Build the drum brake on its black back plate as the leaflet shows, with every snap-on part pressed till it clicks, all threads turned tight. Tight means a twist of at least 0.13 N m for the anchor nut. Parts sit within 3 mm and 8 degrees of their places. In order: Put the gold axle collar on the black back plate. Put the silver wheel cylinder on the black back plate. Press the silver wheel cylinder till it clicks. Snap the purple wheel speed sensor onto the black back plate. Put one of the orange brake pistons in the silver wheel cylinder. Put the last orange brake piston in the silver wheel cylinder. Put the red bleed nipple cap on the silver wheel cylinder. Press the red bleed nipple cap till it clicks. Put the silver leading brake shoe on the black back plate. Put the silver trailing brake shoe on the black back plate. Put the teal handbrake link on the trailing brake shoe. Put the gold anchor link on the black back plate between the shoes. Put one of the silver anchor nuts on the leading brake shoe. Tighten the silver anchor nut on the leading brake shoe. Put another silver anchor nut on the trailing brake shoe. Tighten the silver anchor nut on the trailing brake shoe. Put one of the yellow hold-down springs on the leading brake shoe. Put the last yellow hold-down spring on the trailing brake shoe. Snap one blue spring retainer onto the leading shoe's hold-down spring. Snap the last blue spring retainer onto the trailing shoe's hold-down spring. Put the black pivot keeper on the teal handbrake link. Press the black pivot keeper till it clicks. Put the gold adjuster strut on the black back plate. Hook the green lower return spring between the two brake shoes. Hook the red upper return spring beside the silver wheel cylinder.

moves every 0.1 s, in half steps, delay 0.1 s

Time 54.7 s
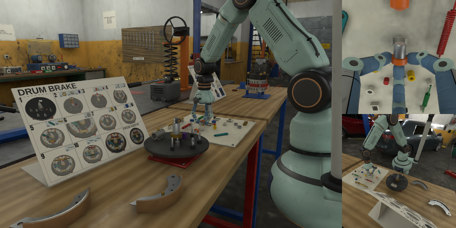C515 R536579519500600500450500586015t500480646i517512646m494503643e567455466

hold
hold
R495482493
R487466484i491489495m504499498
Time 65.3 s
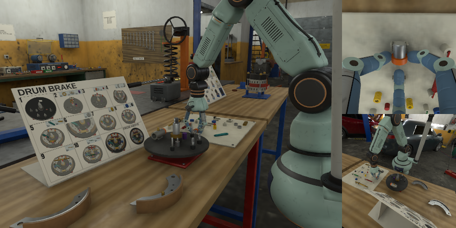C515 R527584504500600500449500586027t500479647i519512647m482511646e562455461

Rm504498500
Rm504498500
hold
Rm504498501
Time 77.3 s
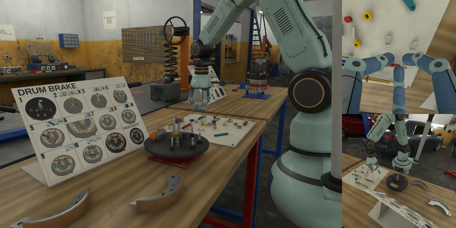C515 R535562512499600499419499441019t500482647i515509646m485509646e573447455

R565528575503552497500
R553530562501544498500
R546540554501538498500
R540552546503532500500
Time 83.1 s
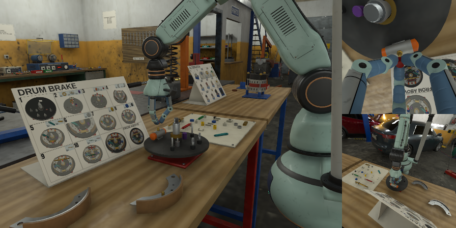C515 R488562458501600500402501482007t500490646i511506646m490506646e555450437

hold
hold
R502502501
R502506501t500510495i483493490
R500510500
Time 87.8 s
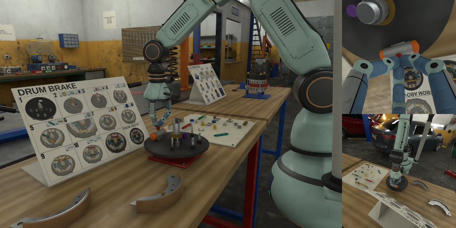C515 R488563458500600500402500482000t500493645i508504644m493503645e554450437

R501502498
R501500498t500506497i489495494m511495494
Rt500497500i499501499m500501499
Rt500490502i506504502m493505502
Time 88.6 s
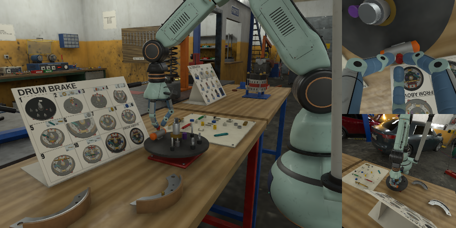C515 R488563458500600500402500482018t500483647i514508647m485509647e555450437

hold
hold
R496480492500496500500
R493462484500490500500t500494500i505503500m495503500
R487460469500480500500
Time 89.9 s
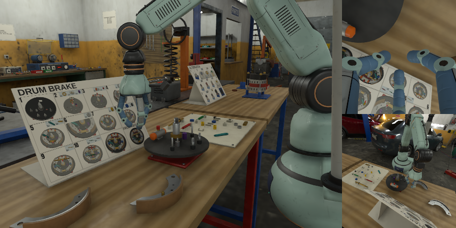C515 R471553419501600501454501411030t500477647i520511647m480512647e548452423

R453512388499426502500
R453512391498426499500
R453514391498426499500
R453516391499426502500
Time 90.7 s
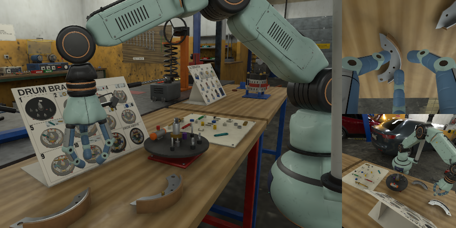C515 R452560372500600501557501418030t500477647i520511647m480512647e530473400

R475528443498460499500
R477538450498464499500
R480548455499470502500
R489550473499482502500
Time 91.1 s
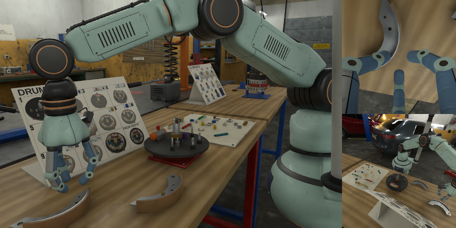C515 R447569361501600500578500437030t500477647i520511647m480512647e524485393

R496542489499492502500
R498524499
hold
hold
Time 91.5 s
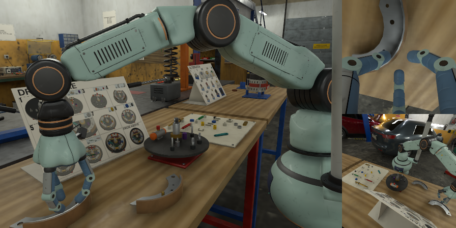C515 R446574359500600500580500440030t500477647i520511647m480512647e523488392

R500500500
R500504500
R502518501
R500532503
R500534503
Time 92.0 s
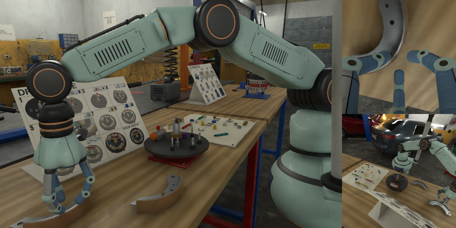C515 R446576359500600500580500440030t500477647i520511647m480512647e522488392

R500530500
R500516500
hold
hold
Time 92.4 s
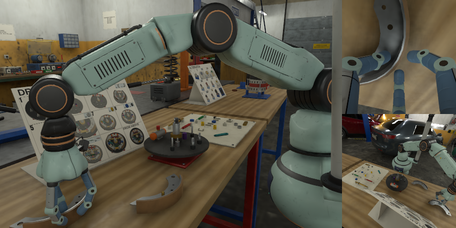C515 R446582359500600500580500440030t500477647i520511647m480512647e521491392

Rt500505500i495497500m505497500
hold
Rt500505500i495497500
Rt500505500i495497500m505497500
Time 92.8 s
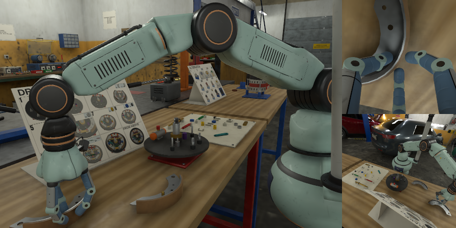C515 R446582359500600500580500440020t500482647i516509647m484509647e521491392

Rt500505500i495497500m505497500
Rt500505500i495497500m505497500
Rt500505500i495497500m505497500
Rt500500499i495497500m505497500
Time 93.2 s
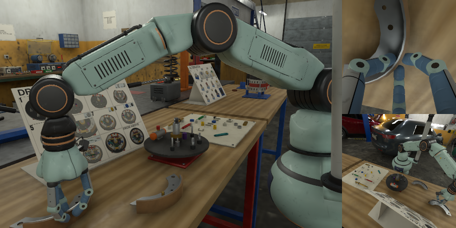C515 R446582359500600500580500440010t500486647i511506648m489507647e521491392

Rt500515491i481489487m519489487
Rt500529479i466480467m533480468
Rt500539468i461476450m538476452
Rt500537470i462477453m537477453
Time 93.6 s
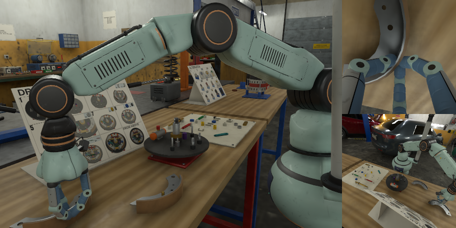C515 R446582359500600500580500440001t500488645i505505645m495505645e521491392

R500494500m537477454
R500484500t500536471
R500476500
R500468500
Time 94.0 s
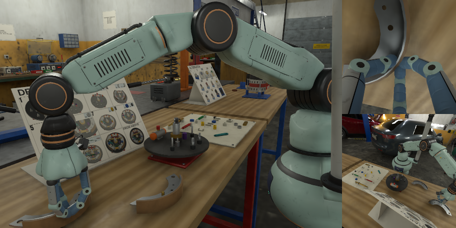C515 R446580359500600500580500440001t500489645i504505644m495505645e522490392

R500470500
R500484500
hold
hold
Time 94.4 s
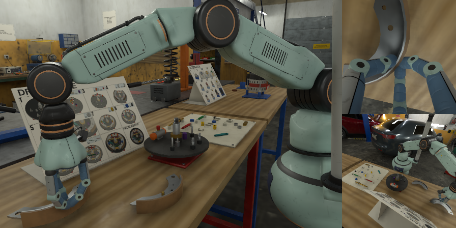C515 R446576359500600500580500440001t500489645i504505644m495505645e522488392

R503476503502504501500
R506454508502510501500
R512446517500520500500
R517454527500532500500
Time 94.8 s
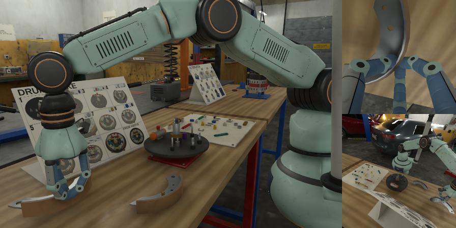C515 R448569361500600500575500433001t500489645i504505644m495505645e525483394

R523458535500542500500
R528464539500550500500
R534466549500562500500
R541468560500574500500
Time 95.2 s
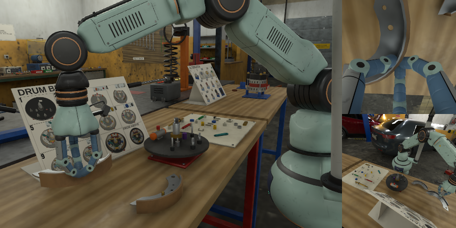C515 R454561370499600500543500410001t500489645i504505644m495505645e531471400

R546472567500582500500
R546478570501586498500
R546482567501584498500
R546484567501584498500
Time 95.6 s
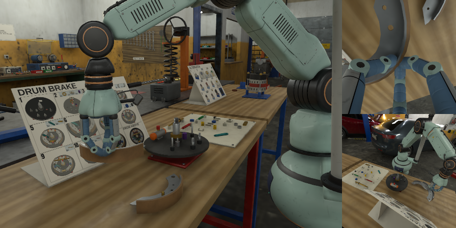C515 R464556385500600500481500402001t500489645i504505644m495505645e540459409

R546482567500586500500
R546482570500586500500
R546482570501586498500
R547484568501586498500
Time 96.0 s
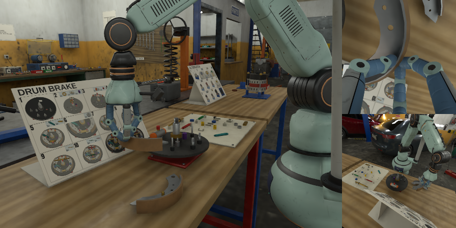C515 R474553401499600500425499434001t500489645i504505644m495505645e550451416

R546484567500584500500
R546482567500586500500
R546484567501584498500
R546484570501586498500
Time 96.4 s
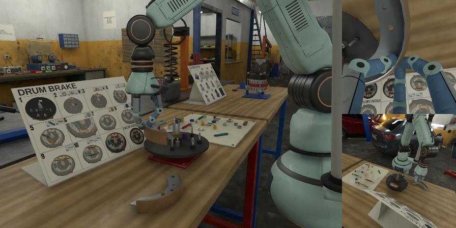C515 R484550416499600500400499493001t500489645i504505644m495505645e560445422

R545484568501586498500
R546482567498584499500
R547482568498584499500
R546484567501584498500
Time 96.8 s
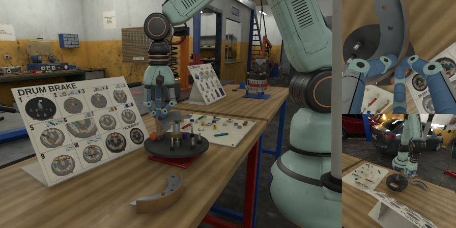C515 R494546431499600499417500555001t500489645i504505644m495505645e569441426

R546484567501584498500
R546484567501584498500
R547484568500586500500
R546488567500584500500
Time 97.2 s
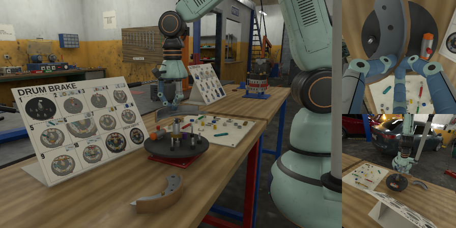C515 R504543446499600500467500594001t500489645i504505644m495505645e578438428

R545492568501584498500
R541500563501580498500
R535508552500566500500
R531512541500552500500
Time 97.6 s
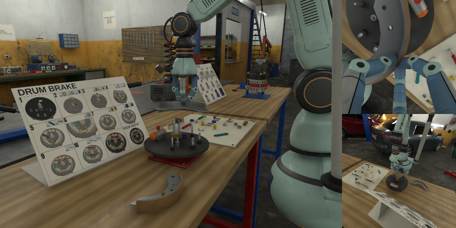C515 R512543459499600500521500598001t500489645i504505644m495505645e581437429

R524520533501544498500
R520528529500538500500
R517546527500532500500
R515560523500526500500
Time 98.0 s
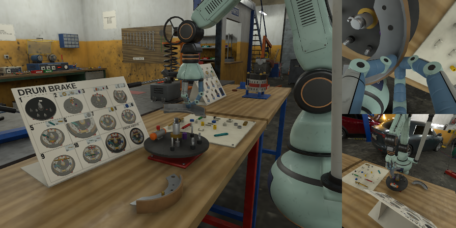C515 R518551467500600500554501584001t500489645i504505644m495505645e579438432

R508558512500516500500
R505546504
R503524500
R501506498
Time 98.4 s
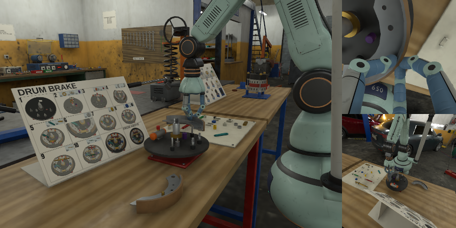C515 R519561468500600499560500580001t500489645i504505644m495505645e575440436

hold
hold
R500500500
R500504500
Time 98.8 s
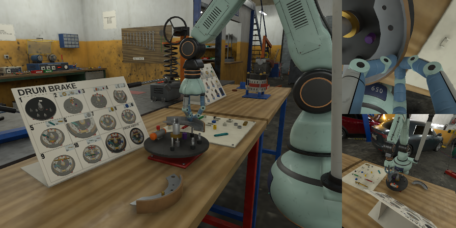C515 R519561468500600500559500580001t500489645i504505644m495505645e574440436

R500512500
R500518500
R500522500
R500522500
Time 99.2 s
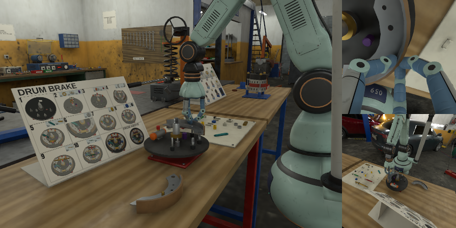C515 R519565468500600500559500580001t500489645i504505644m495505645e572442437

R500522500
R500520500
R501512498
hold
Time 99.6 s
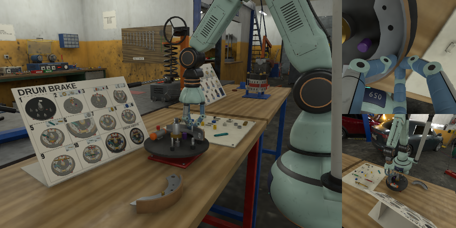C515 R519570468500600500560500580001t500489645i504505644m495505645e569443439

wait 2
R500500500t500520488i477485481m523486481
Rt500499500i499500500m501500500
Rt500498500i502501500m498501500
Rt500496500i503502500m497502500
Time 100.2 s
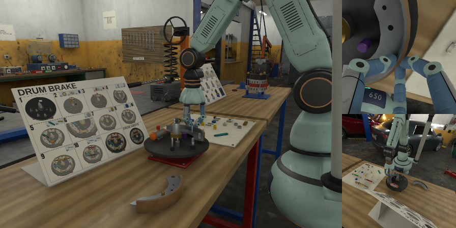C515 R519569468500600500559500580005t500486646i506507646m493506646e569443439

Rt500493500i508503500m492503500
Rt500492501i508503501m492503501
Rt500496501i508502501m492503501
Rt500500501i505501501
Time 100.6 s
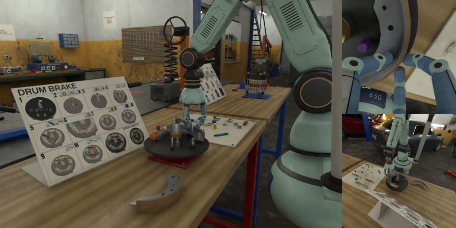C515 R519570468500600500559500580020t500479646i514510646m486509646e569443439

R500488500
R498466499i502500500
R498446496501492498500t500497500i504502500m496501500
R497434487500480497500
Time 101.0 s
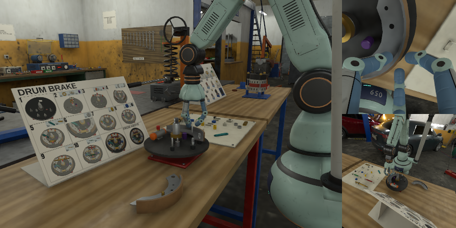C515 R519563468500600500558500582024t500480647i517510646m483510646e573441436

R497438479498470499500
R495454475500464500500
R493466468500452500500
R492474460498438499500
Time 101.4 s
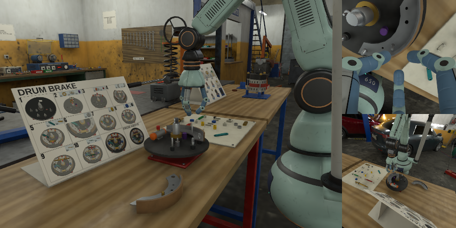C515 R518552462500600500532500595030t500477647i520511646m480511646e580438431

R491482451498426499500
R491492445500420500500
R489498441499414502500
R488502443497414500500
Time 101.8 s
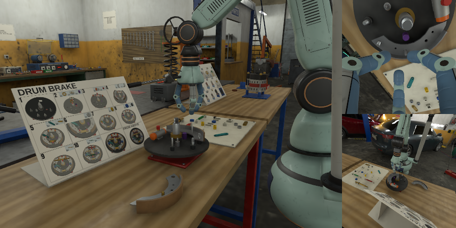C515 R516549452500600501480499598030t500477647i520512646m480511646e582437428

R489506444498414499500
R489508444498416499500
R489508441497414500500
R490506443499414502500
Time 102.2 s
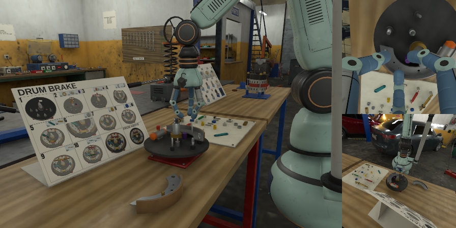C515 R514551438500600500419500559030t500477647i520512646m480511646e582437426

R490506443500414500500
R489506444498414499500
R488508443498414499500
R489508441499414502500
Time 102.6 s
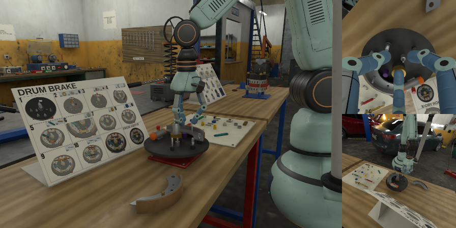C515 R511552425500600501400501496030t500477647i520512646m480511646e580437425

R490506443497416500500
R490506443498414499500
R489508444500414500500
R489508444500414500500
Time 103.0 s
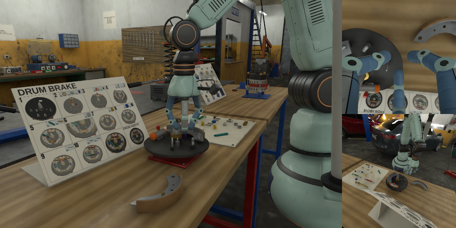C515 R510553414500600500418500442030t500477647i520512646m480511646e578438423

R489506444498414499500
R489506441498414499500
R490508443497414500500
R489508444499416502500
